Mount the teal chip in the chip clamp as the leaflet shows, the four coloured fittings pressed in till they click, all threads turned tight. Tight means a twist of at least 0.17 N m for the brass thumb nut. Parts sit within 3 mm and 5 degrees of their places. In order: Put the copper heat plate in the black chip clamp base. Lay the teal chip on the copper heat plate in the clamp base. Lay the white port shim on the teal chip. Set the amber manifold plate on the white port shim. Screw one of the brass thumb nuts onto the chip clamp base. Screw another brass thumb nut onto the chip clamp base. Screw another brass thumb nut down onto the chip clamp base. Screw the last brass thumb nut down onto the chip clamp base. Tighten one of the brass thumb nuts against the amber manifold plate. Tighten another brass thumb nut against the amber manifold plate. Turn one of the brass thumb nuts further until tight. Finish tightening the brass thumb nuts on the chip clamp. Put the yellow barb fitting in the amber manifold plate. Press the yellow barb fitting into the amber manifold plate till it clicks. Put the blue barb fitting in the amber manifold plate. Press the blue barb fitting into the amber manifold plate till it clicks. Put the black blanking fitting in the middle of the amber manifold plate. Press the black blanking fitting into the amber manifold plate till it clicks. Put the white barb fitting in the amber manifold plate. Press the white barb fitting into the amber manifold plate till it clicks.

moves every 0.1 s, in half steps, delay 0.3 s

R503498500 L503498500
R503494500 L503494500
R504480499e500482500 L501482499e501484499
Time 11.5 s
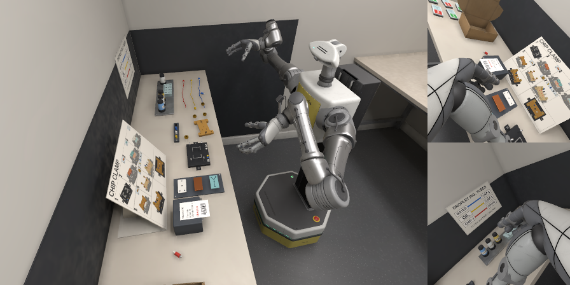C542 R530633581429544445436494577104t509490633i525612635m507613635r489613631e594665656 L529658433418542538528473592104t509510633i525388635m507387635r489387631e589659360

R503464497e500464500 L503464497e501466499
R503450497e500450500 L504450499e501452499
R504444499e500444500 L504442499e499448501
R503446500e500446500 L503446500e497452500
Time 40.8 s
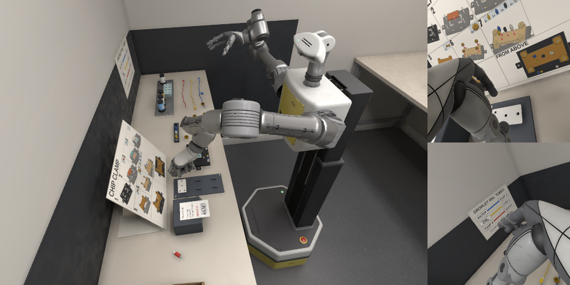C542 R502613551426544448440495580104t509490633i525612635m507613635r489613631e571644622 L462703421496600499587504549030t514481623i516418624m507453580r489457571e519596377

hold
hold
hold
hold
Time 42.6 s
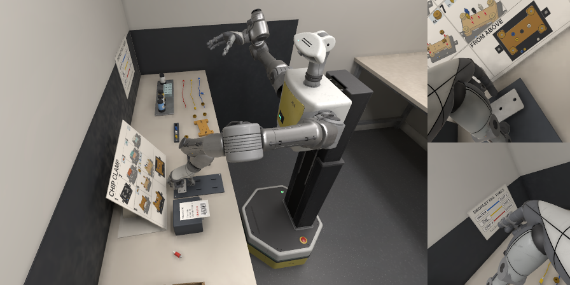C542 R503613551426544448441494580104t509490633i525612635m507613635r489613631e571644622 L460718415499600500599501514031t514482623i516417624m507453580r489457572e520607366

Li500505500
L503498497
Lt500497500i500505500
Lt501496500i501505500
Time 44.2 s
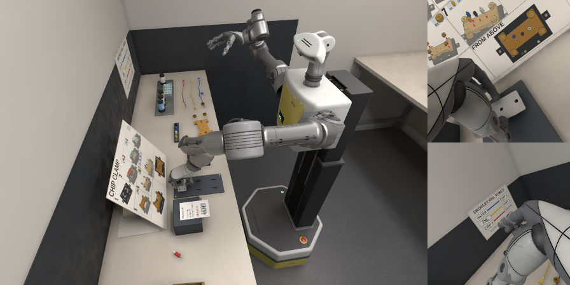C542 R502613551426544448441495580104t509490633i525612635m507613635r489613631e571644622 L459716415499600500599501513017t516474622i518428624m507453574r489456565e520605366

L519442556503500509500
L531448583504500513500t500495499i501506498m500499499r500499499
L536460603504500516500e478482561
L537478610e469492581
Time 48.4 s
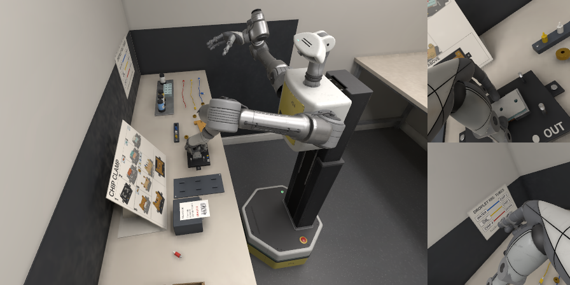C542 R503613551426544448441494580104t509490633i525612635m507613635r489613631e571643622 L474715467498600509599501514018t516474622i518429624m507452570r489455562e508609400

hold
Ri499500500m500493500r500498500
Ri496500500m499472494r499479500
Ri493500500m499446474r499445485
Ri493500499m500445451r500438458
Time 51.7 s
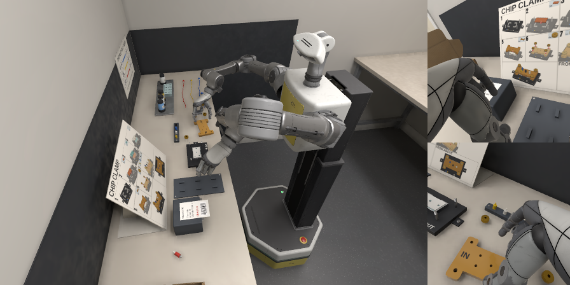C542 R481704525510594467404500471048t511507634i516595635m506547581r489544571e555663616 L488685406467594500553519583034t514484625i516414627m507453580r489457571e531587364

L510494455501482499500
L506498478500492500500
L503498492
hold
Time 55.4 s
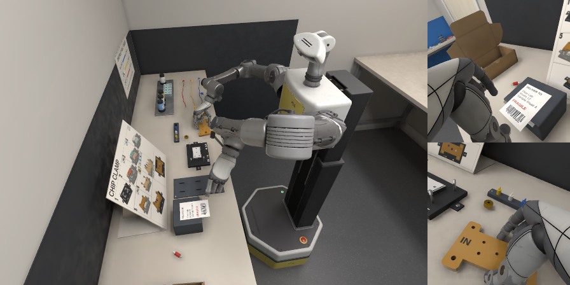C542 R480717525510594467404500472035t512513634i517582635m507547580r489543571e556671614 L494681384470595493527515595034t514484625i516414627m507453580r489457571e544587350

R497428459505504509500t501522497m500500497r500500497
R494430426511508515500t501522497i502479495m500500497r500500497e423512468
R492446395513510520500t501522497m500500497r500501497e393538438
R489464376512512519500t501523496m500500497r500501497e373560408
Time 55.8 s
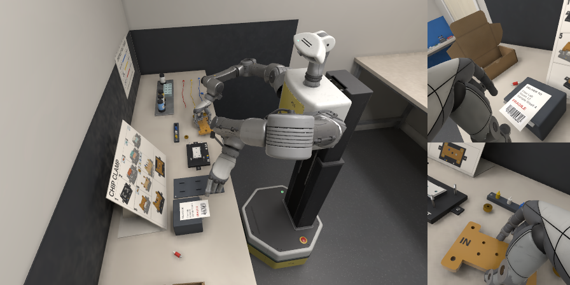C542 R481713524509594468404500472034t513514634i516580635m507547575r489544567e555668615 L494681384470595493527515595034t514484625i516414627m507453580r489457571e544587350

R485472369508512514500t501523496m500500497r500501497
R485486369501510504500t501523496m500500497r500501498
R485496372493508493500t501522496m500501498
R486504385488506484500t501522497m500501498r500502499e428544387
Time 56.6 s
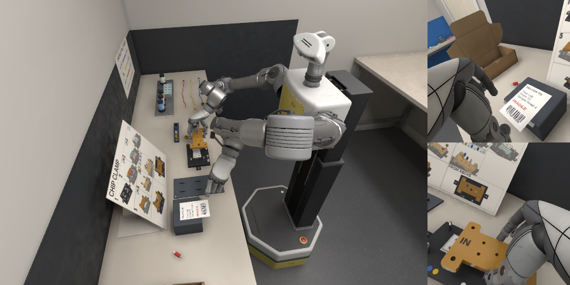C542 R475701482496596473402491484034t513514634i516580635m507548569r489545561e515684579 L494681384470595493527515595034t514484625i516414627m507453580r489457571e544587350

R500500492499500499500t501523496
R503498500t501523496
Rt501523496i503479495
Rt500522497
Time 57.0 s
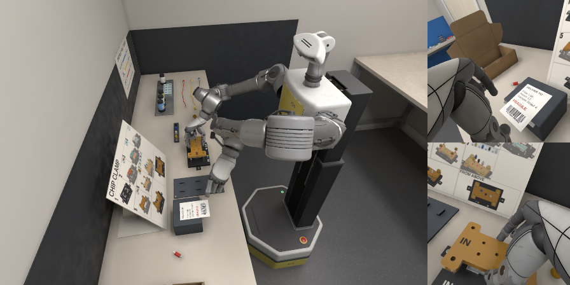C542 R473703467505594467401500486034t513514634i516580635m507548568r489547560e510688568 L494681384470595493527515595034t514484625i516414627m507453580r489457571e544587350

Rt500522497
Rt500522497
R501496504t500522497
Rt500522497
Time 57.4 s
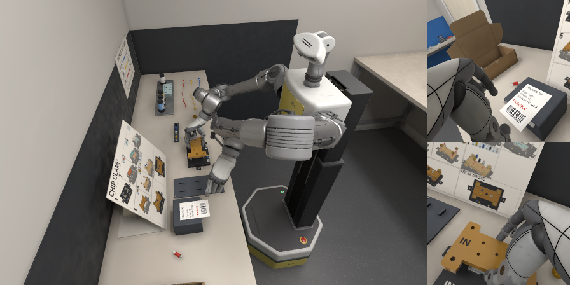C542 R473703467505594467401501487034t513514634i517580635m507548568r489547560e510688567 L494681384470595493527515595034t514484625i516414627m507453580r489457571e544587350

Rt500522497
Rt500523497
Rt500523497
R501500501t500523497
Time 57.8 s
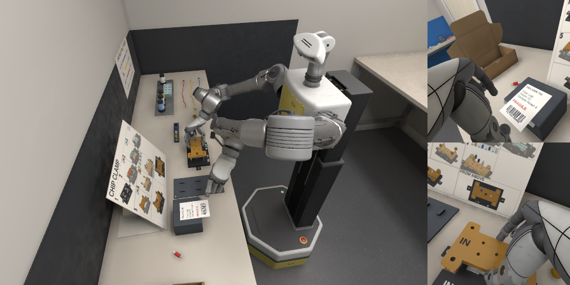C542 R473703467505594467401501487034t513514634i517580635m507548568r489547560e510688568 L494681384470595493527515595034t514484625i516414627m507453580r489457571e544587350

R501506501500502500500t500522496
R503512503501504501500t500522496
R504512502t500523496
R503510500t500522497
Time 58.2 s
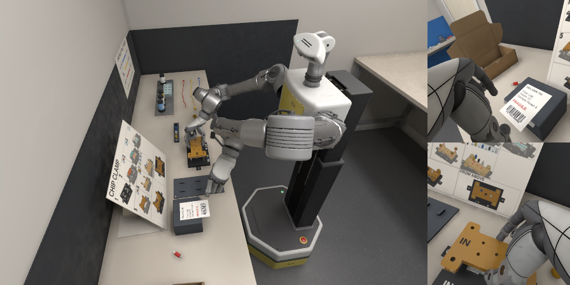C542 R473703467505594467401501487034t513514634i517580635m507548568r489547560e510688568 L494681384470595493527515595034t514484625i516414627m507453580r489457571e544587350

R503508500t500522497
R500506500t500522497
R503504500t500522497
R503504500t500522497
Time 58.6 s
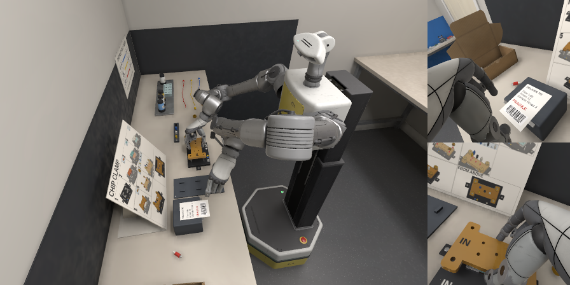C542 R473705468504594467401500488034t513514634i517580635m507548568r489547560e511689568 L494681384470595493527515595034t514484625i516414627m507453580r489457571e544587350

R503504500t500523496
R501504501t501523496
R501504501t501523496
R500506500t500523497
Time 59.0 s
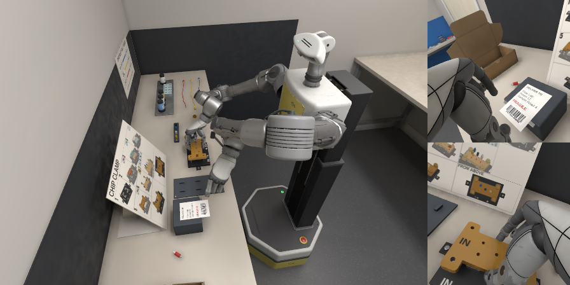C542 R473707467504594467401500488035t512513634i517580635m507548568r489547560e512690568 L494681384470595493527515595034t514484625i516414627m507453580r489457571e544587350

R501504499t500523497
R503502500t500522497
R504502502t501523496
R503502503t501523496
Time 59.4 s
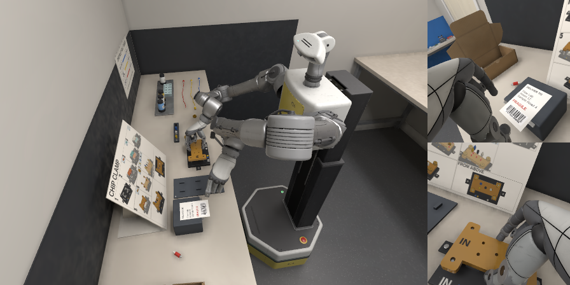C542 R473709467504594467401500488035t513514634i517580635m507548568r489547560e512690568 L494681384470595493527515595034t514484625i516414627m507453580r489457571e544587350

Rt501523497
R501502501t501522497
R500500500t501522497
R501500499t501523497
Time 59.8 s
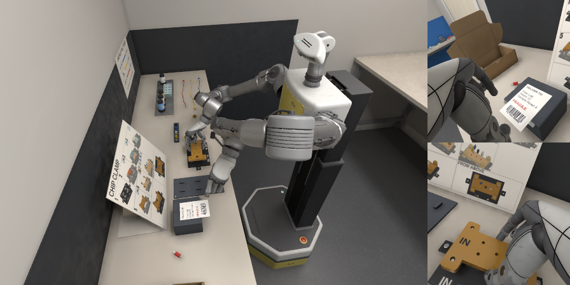C542 R473709467504594467401500488034t513514634i517580635m507548568r489547560e513690569 L494681384470595493527515595034t514484625i516414627m507453580r489457571e544587350

R503502500t501523496
R503504500t501523496
R503506500t501523496
R503506500t501523497
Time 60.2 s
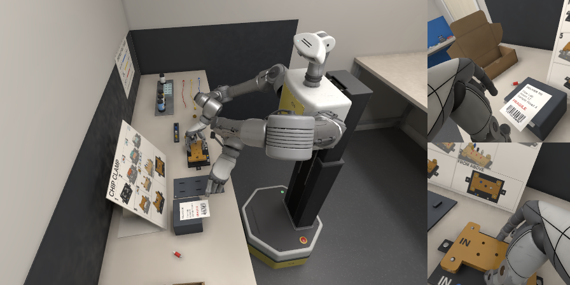C542 R473710467504594467401500488035t512513634i517580635m507548568r489547560e513691569 L494681384470595493527515595034t514484625i516414627m507453580r489457571e544587350

Rt501523497e504510496
R501500501t501523497
R501500501t501523497
Rt501523497
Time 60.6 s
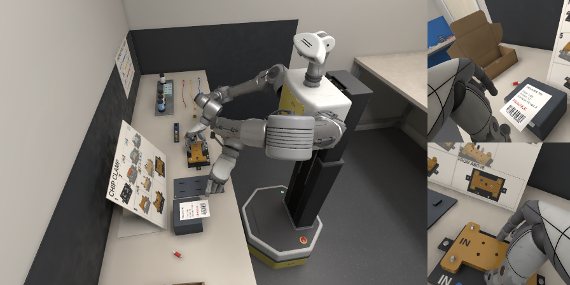C542 R473711467504594467401500488034t513514634i517580635m507548568r489547560e513691569 L494681384470595493527515595034t514484625i516414627m507453580r489457571e544587350

Rt501523497
Rt501523497
R503500500t500517498i501484497
Rt500506499i500495499
Rt500499500i500501500
hold
Rt500499500
Ri500501500
Rt499497500i500503500
Rt499494500i500509500m500499504r500499503
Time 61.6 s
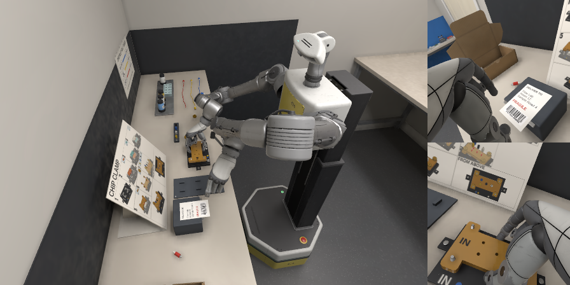C542 R473711467504594467401500488037t512512634i517581635m507548568r489547560e514692568 L494681384470595493527515595034t514484625i516414627m507453580r489457571e544587350

Rt499494500i500511500m500499506r500497506
Rt500498500i500508500m500500506r500497507
Rt500501500m500500507r500498507
Rt500503500m500500506
R501496501m500499505r500500503
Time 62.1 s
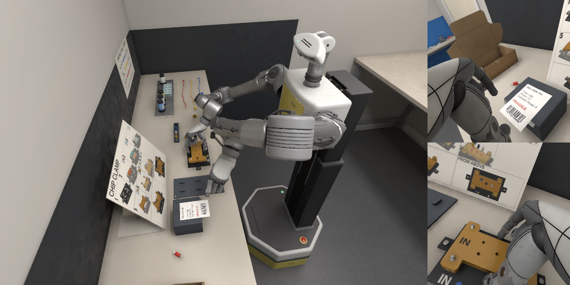C542 R473712467504594467401500488046t511506634i517590635m507547571r489545563e514692568 L494681384470595493527515595034t514484625i516414627m507453580r489457571e544587350

R501484501
R500468503m500500501r500500501
R494448517506496503500
R486436538511490506500
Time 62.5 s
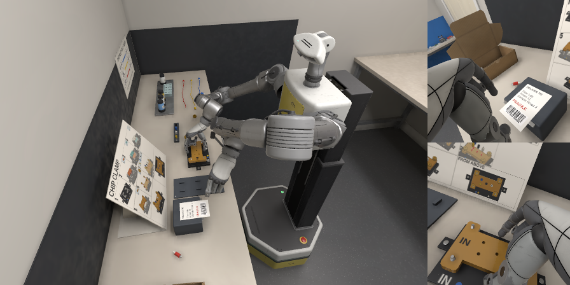C542 R473711467504594467401500488046t512508634i517593635m507547579r489543570e514692568 L494681384470595493527515595034t514484625i516414627m507453580r489457571e544587350

R474450566519482509500e495444548
R463476589525474512500e516448567
R457500600528472509500e527454570
R458510599528472507500e529458563
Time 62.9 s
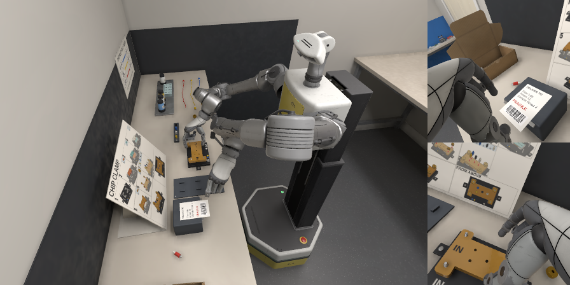C542 R471702471503596471401499485046t512508634i517593635m507547580r489543571e510685571 L494681384470595493527515595034t514484625i516414627m507453580r489457571e544587350

R464516585523476504500e525468548
R471516568518482502500e519478532
R480512546513488499500
R489508526508492500500
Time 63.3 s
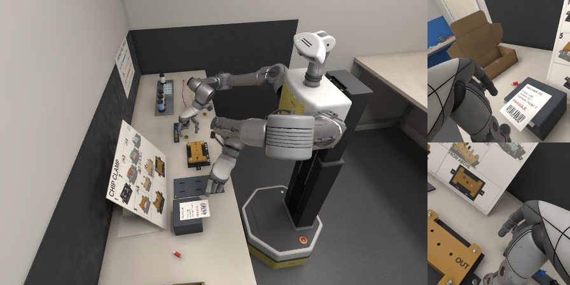C542 R462701491500599489406496466046t512508634i517593635m507547580r489543571e515675584 L494681384470595493527515595034t514484625i516414627m507453580r489457571e544587350

R497504511
hold
hold
hold
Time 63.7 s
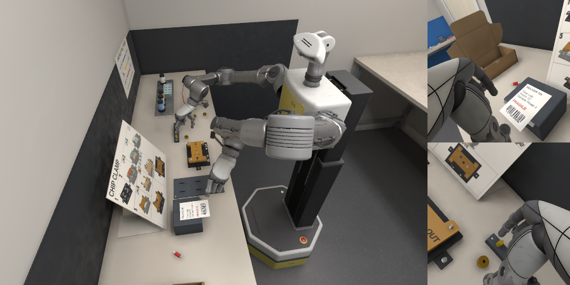C542 R458703502500600499410500457046t512508634i517593635m507547580r489543571e518671590 L494681384470595493527515595034t514484625i516414627m507453580r489457571e544587350

hold
hold
R503498497
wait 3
Rt500502500i499496500
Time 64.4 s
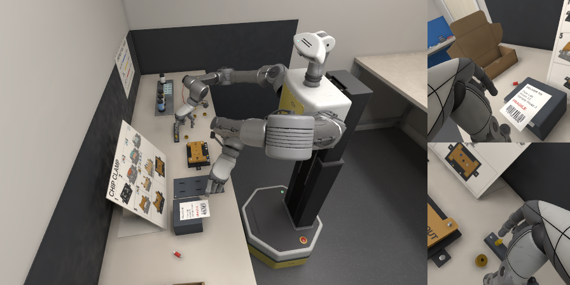C542 R457704502500600500410500456046t512508634i517593635m507547580r489543571e518671590 L494681384470595493527515595034t514484625i516414627m507453580r489457571e544587350

Rt501506500i499493500
Rt502509500i500490500
Rt501510500i500490500
Rt501509500
Rt501508500i500495500
Rt499498500
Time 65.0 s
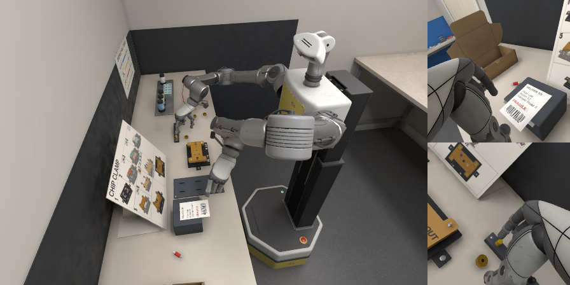C542 R457704502500600500410500456040t512512634i516588635m507547580r489543571e518671590 L494681384470595493527515595034t514484625i516414627m507453580r489457571e544587350

Rt500506499i501487498m500500498r500500499
Rt500499500i500497500m500500501r500500501
Rt501503500m500500501
Rt500507499i500495499m500500501r500500499
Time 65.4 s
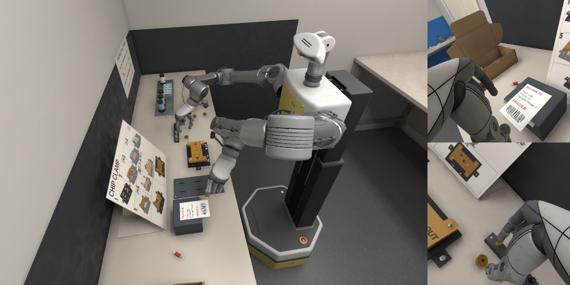C542 R457704502500600500410500456025t514522634i516579636m507547580r489543571e518671590 L494681384470595493527515595034t514484625i516414627m507453580r489457571e544587350

Rt500500501i500501500r500500499
Rt500500501r499500500
Rr500500501
hold
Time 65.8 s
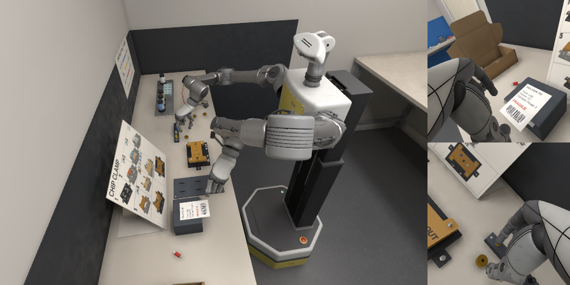C542 R457704502500600500410500456019t514525634i517574635m507547580r489543571e518671590 L494681384470595493527515595034t514484625i516414627m507453580r489457571e544587350

hold
R503516500
R503536500
R503552500
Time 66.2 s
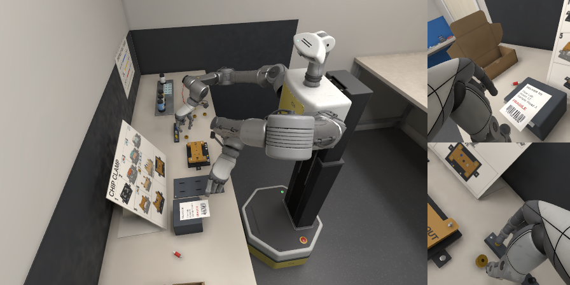C542 R457704502500600500410500456020t514525635i517576635m507547580r489543571e518671590 L494681384470595493527515595034t514484625i516414627m507453580r489457571e544587350

R501554499
R503546500
R503528500500500500500
R503512500
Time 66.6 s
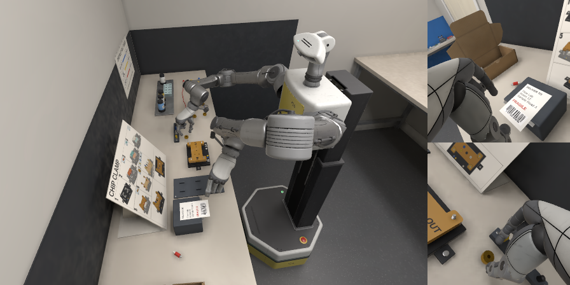C542 R457712502500600500410500456020t514525635i517576635m507547580r489543571e520674590 L494681384470595493527515595034t514484625i516414627m507453580r489457571e544587350

hold
hold
hold
Rt501506500i500497500
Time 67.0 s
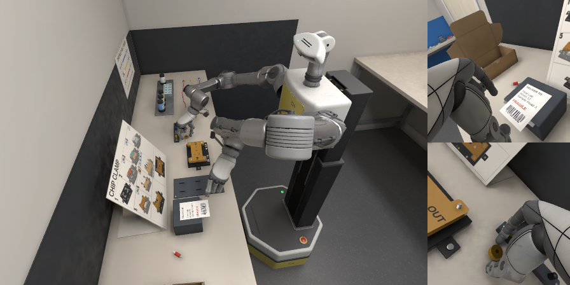C542 R457718502500600500410500456020t514525635i517576635m507547580r489543571e521677590 L494681384470595493527515595034t514484625i516414627m507453580r489457571e544587350

Rt501507500i499496500
Rt501507500i499496500
Rt501505500i500495500
Rt501505500i500495500
Rt501505500i501495500
Rt500503499i500497499
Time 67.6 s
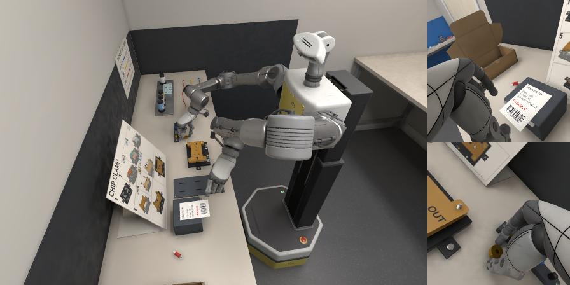C542 R457718502500600500410500456012t515531635i516573635m507547580r489543571e521677590 L494681384470595493527515595034t514484625i516414627m507453580r489457571e544587350

Rt501509497i502491497m500500498r500500498
Rt501515495i502485495m500500496r500500497
Rt501517494i502483495r500500497
R501490499t501517494m500500497r500500497
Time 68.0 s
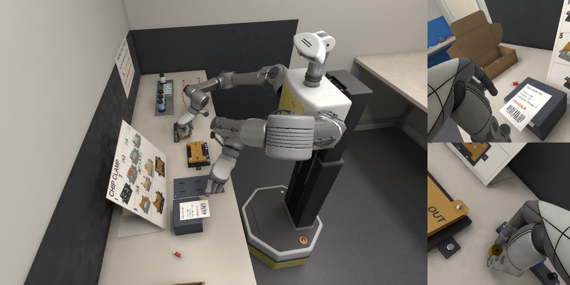C542 R457718502500600500410500456008t516534635i517570636m507547580r489543571e521677590 L494681384470595493527515595034t514484625i516414627m507453580r489457571e544587350

R501476499t501516495m500500497r500500497
R504454493500498500500t501516495m500500497r500500497
R508430482500496500500t501515495m500500497r500500497e476476489
R514422459500492500500t501516495m500500497r500501497e463478472
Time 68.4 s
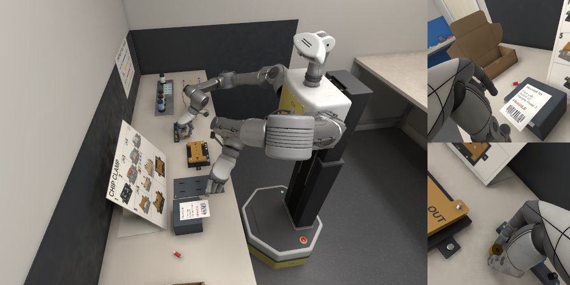C542 R457717502500600500410500456006t516536634i516569635m507547576r489543568e521677590 L494681384470595493527515595034t514484625i516414627m507453580r489457571e544587350

R522436430500486500500t501516495m500500497r500501497e452486454
R528462416501484499500t501516495m500500497r500501497e451498444
R527488420501484499500t501516495m500501497r500501498
R521504440500488500500t501516495
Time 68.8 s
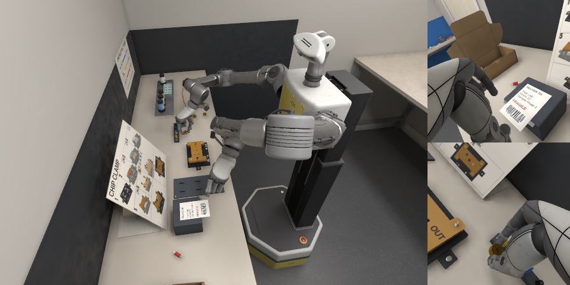C542 R459705498500600500411500454006t516536634i516569635m507547572r489544564e517672588 L494681384470595493527515595034t514484625i516414627m507453580r489457571e544587350

R516508461499492501500t501516495m500501499r500502499
R509504481499494501500t501516495
Rt501516495
Rt501516495
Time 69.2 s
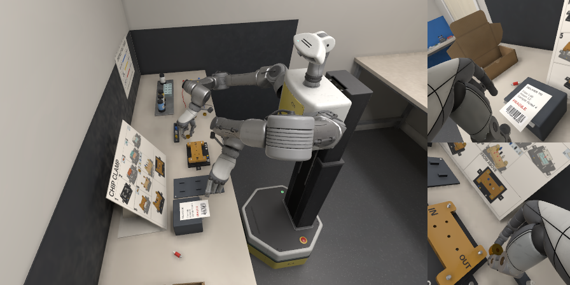C542 R463701483500600500417501445007t516536634i516569635m507548568r489545561e509673578 L494681383470595493527515595034t514484625i516414627m507453580r489457571e544587350

Rt501515495i503483494
Rt501515495
R503498500t501516495
R503500500t501516495
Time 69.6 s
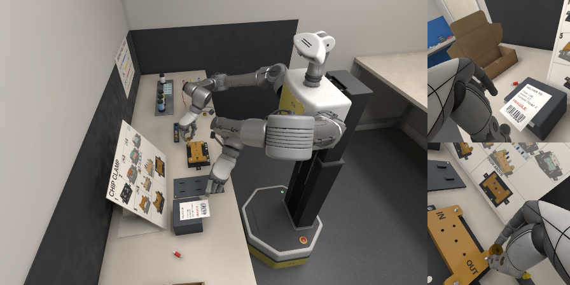C542 R464702480500600500418500442007t516536634i516569635m507548568r489547560e508674576 L494681384470595493527515595034t514484625i516414627m507453580r489457571e544587350

R504508502t501516495
R506514503t501516495
R506516503t501516495
R504514502t501516495
